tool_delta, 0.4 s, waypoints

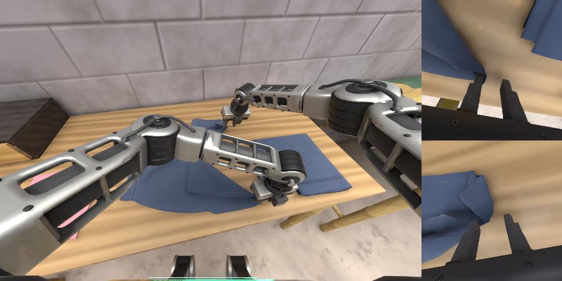R 90 450 510, -15 93 32, 98 8 20, 38. L 179 480 168, 3 100 1, 98 -4 20, 28. Base. Head 0 48. Camera 1306, 0 74 67, 100 0 0

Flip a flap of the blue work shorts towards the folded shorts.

R493499447493490498500 L502493454497500500508
